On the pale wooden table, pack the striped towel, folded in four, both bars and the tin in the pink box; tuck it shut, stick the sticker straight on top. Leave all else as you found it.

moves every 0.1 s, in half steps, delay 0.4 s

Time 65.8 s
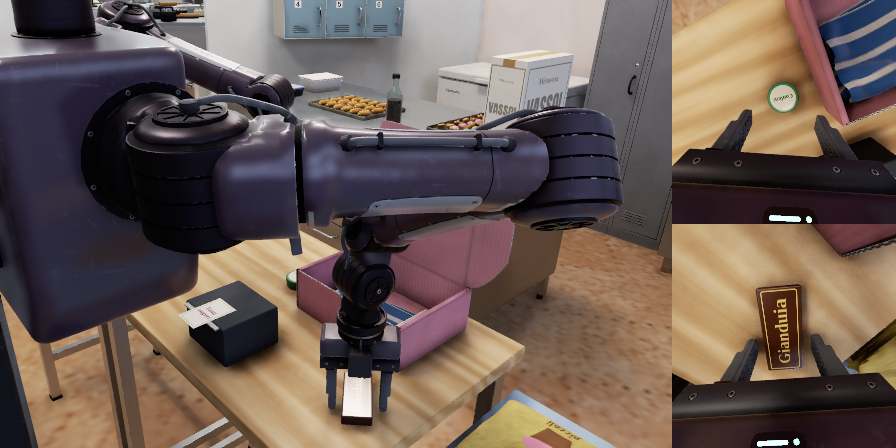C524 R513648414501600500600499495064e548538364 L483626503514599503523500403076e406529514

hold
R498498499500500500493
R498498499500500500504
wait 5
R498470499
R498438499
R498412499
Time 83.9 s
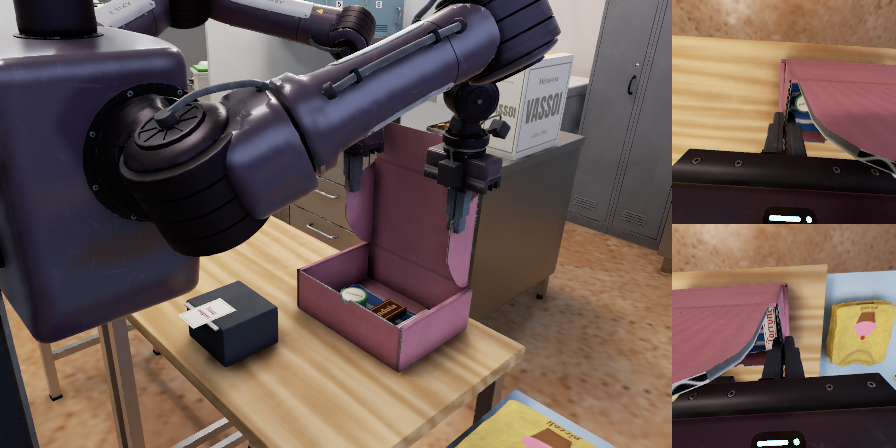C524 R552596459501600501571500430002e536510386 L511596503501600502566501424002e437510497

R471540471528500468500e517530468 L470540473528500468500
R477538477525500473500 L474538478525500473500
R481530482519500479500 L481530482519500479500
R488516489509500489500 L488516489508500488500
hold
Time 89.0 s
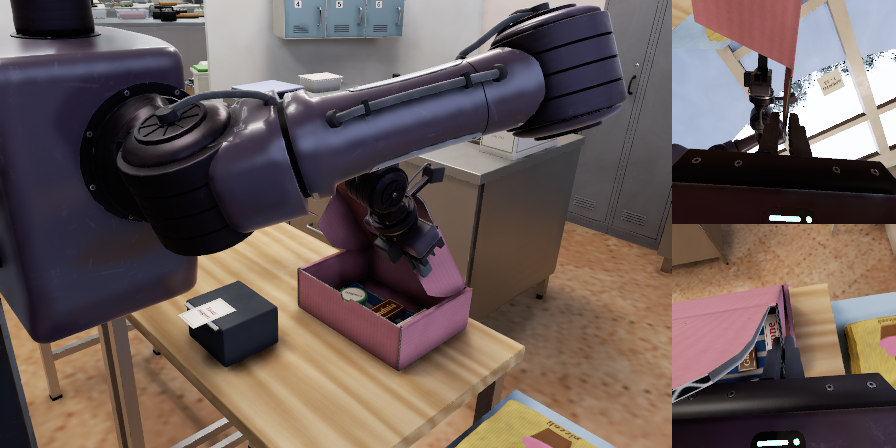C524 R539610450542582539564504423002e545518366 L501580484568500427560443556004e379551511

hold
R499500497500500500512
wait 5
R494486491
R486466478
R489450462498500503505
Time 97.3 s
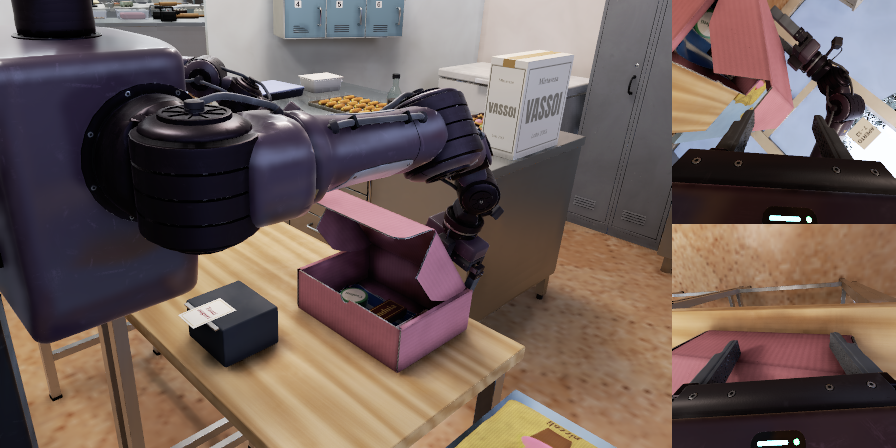C524 R552636485481596520565527429110e529543407 L500582489576546455561424525071e370538509

L549500463494470556500e650444485
L546500463495470554508e649450467
L542498466494472549500
L534498470497476541500
L518498481499486523500
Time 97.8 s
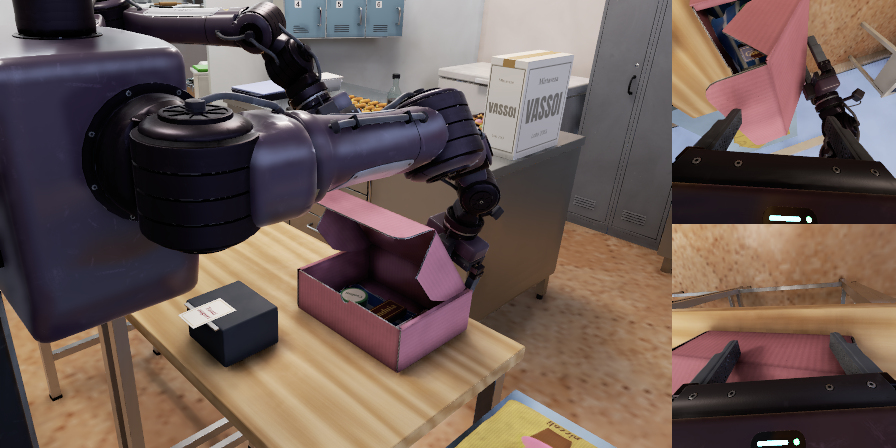C524 R552637485481596520565527429110e529543407 L513581482550581471580469552102e399525513

L504498491500496507500
hold
L494498501
hold
hold
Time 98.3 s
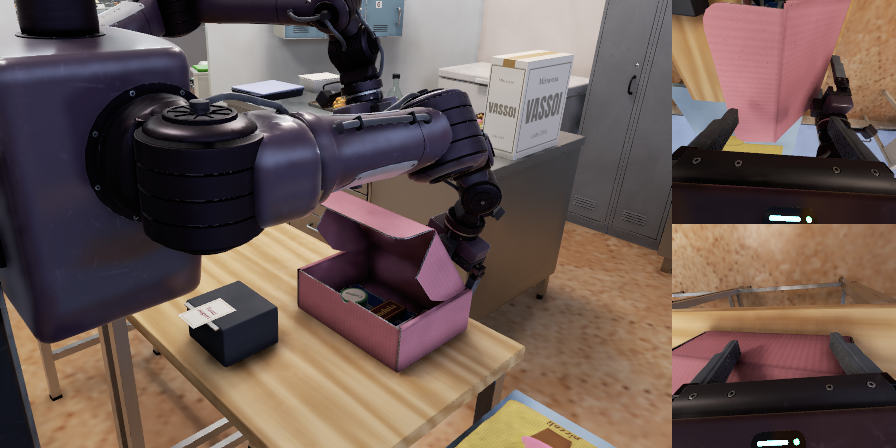C524 R553637485481596520565528429110e529542407 L522581475524594475573499569110e430515503

L499500497
L498500499
hold
hold
hold
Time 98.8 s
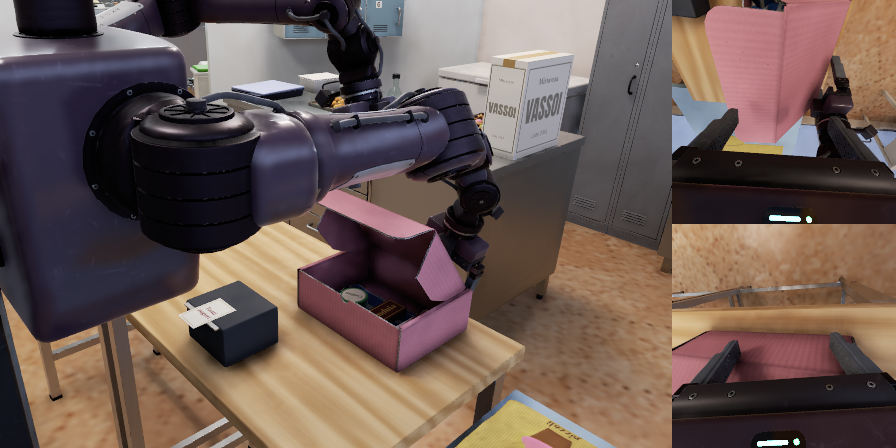C524 R552637485481596520565527429110e529542407 L522581476524594475573499568110e430515503

hold
L500524500499500502500
L502546501
L492550490
L480542479
L473540475
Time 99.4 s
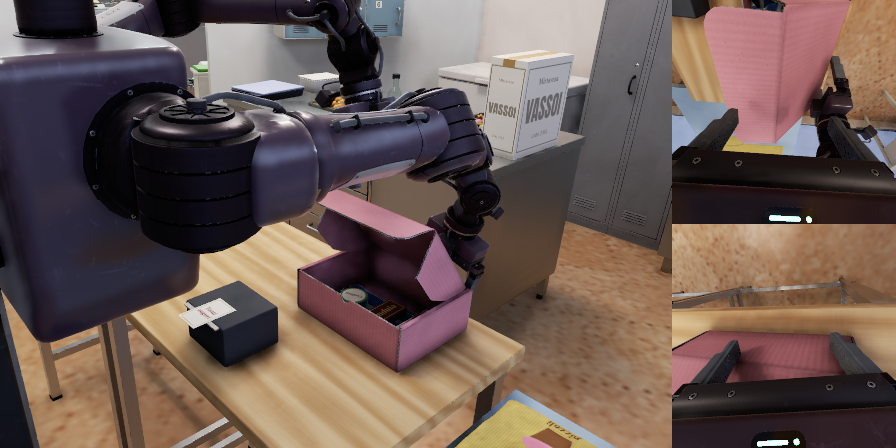C524 R552637485481596520565527429110e529542407 L522581476524594475573499568110e430515503

L473540475
L477540477
L479540481e498514503
L484538484
L489532491
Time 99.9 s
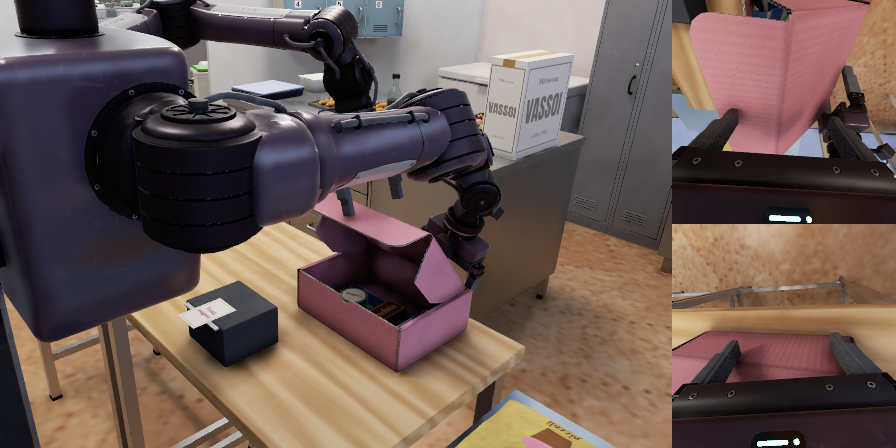C524 R552637485481596520565527429110e529542407 L519594473524594475573500568110e429522506

L494528494
L502526501
L511524509
L516520516
L518520517
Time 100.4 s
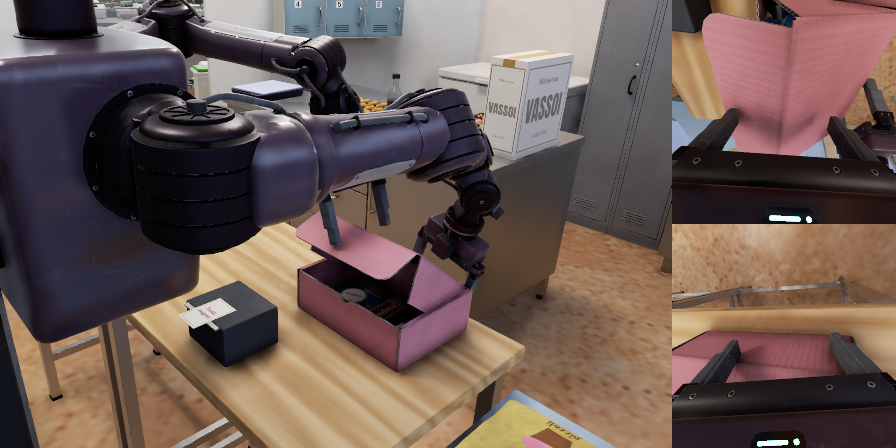C524 R552637485481596520565527429110e529542407 L514604469524594475573500568110e427526508

L517524514
L512528511
L507530507
L503532502
L500534500
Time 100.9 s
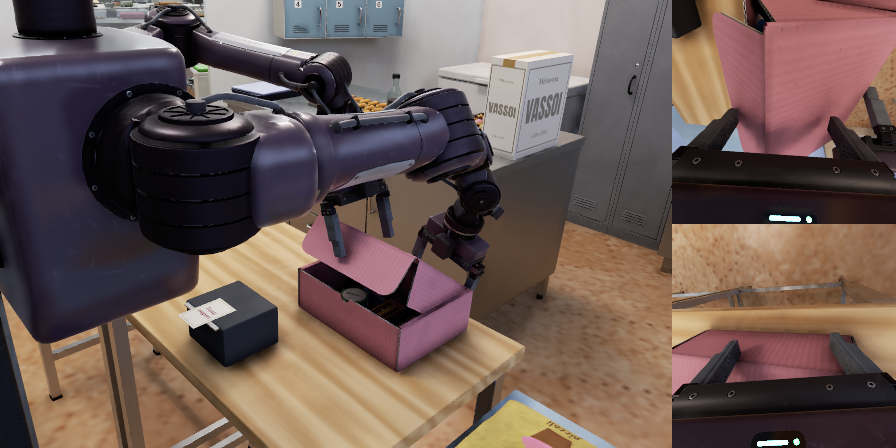C524 R552636485481596520565527429110e529542407 L517611472523594474573501568110e430530507

L497532498
L493532496
L495528497
hold
hold
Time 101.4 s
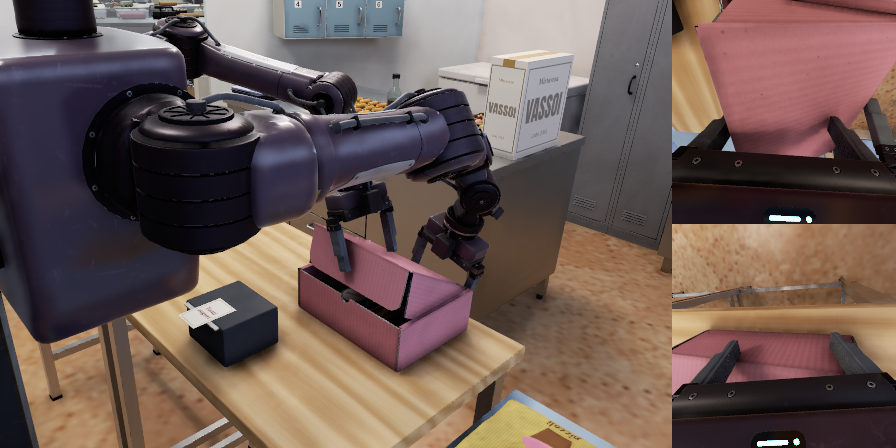C524 R552636485481596520565527429110e529542407 L519619473523594474573500568110e432534506

hold
R505472496500498500500
R512440493500498500477
R512418482502498501500
R504412465501498503460
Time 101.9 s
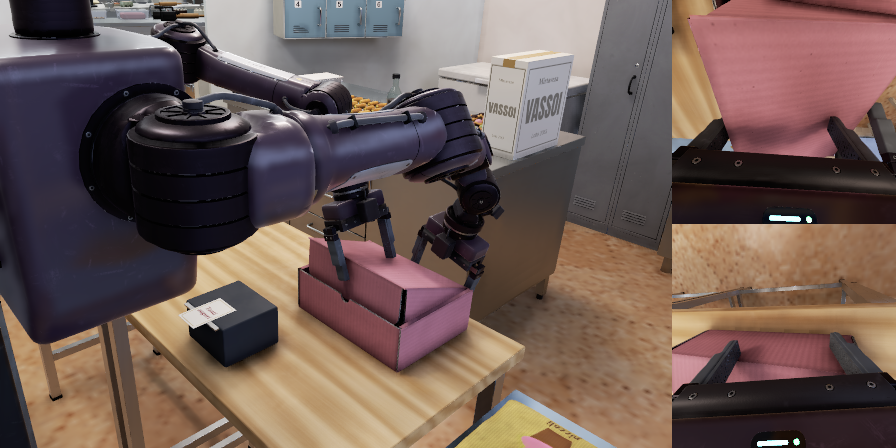C524 R552636485481596520565527429110e529543407 L519622473526594476573497568110e431536507

R496412449502500504460
R482420437502500504460
R460444435502500504460
R436472438501500503460
R421500445499500502460
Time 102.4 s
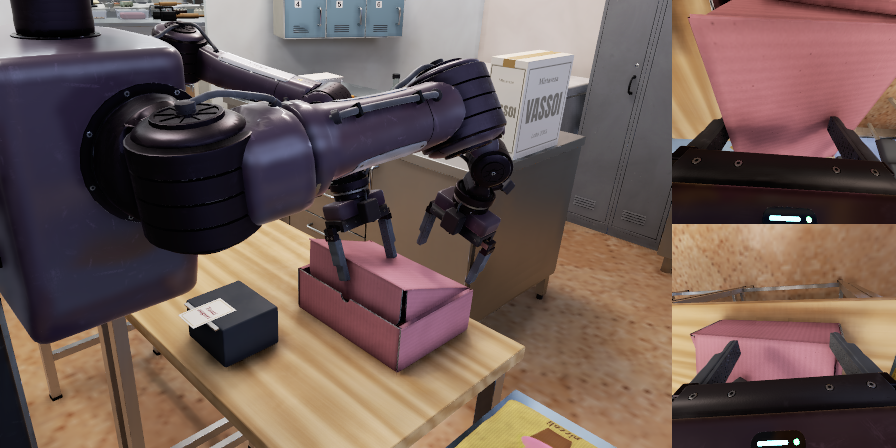C524 R554620481481596521566528430109e534532400 L519622473526594476573497568110e431536507

R419520456499500502460e514506457
R438538471499500502460
R465544484 L493506496
R484540492 L484496487494500508500
R490532493 L473480479495500511492
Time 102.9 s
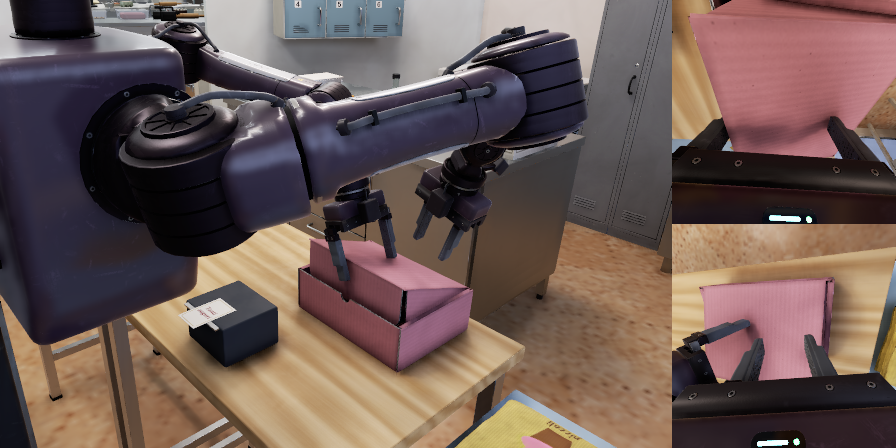C524 R542608465479595523565531431041e544524377 L519622473526594477573497568110e431536507

R492526494 L468452486494500508500e488470504
R491530492 L468426505495500504466
R491528492 L457430529
R493530493 L449446548499500502460
R493530496 L452460547499500502470
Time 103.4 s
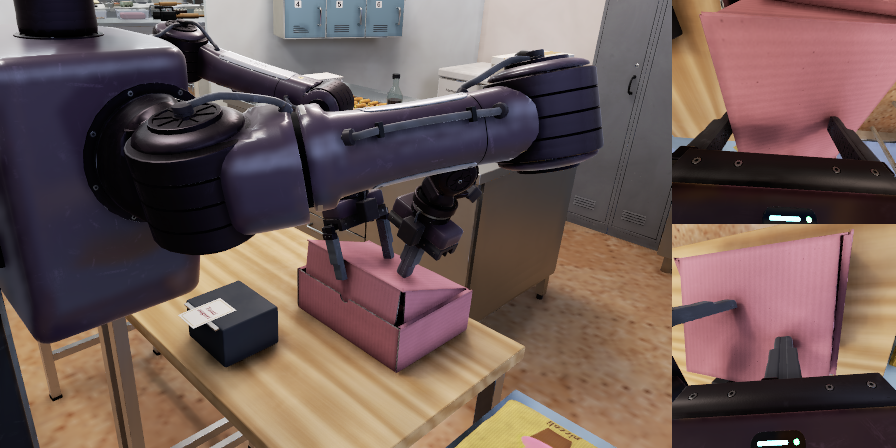C524 R533618461478595522565531430000e546528373 L517621471523594476573500568110e431535507

R495526497 L464468536
R497522498 L481482518
R498520496 L492494504
hold
hold
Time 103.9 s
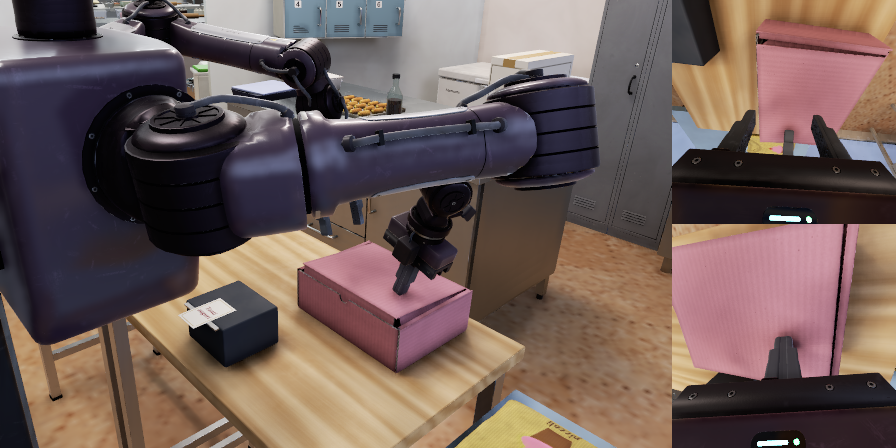C524 R531626459479595522565531430000e547532373 L506605480521594474573503569061e418527511

hold
hold
hold
hold
hold
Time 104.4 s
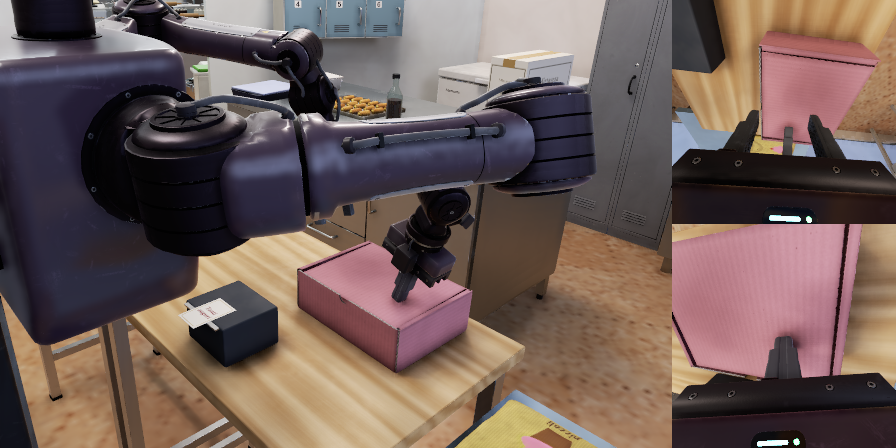C524 R531629459478595522565531431000e547534374 L503603482521594473573503568060e415526511

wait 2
R501482496 L495472504
R507458490e499476494 L488446504497498501494
R527438489496500495500e496460499 L466448489483490503500
R545436487492500490500e492458509 L444466472469480506486
R563454492486500486500e486464532 L433492463458474508500
R574474497482500483500 L434512458453474509488
R568484499484500484500 L436522459453474509500
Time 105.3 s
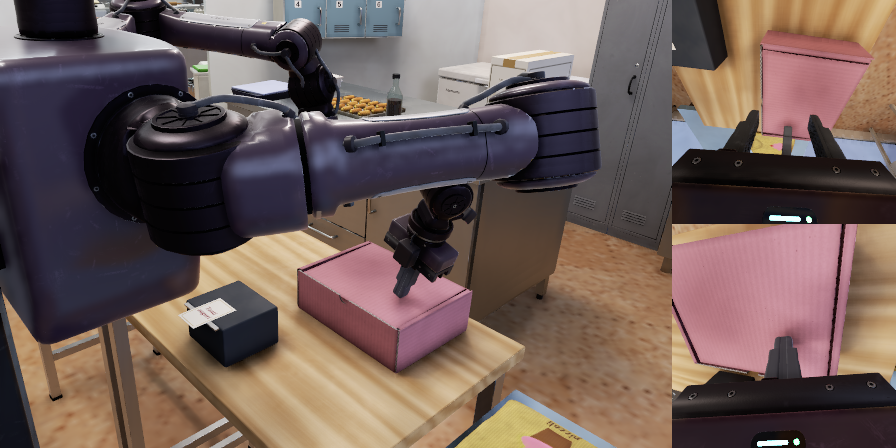C524 R532625459478595522565531431000e547531372 L502597483521594473572504569060e413523511

R554488498487500487500 L437522458453472509493
R529492496493500493500 L436520455453472509500
L435518454453472509496
L435518457453472509500
L435520461453472509500
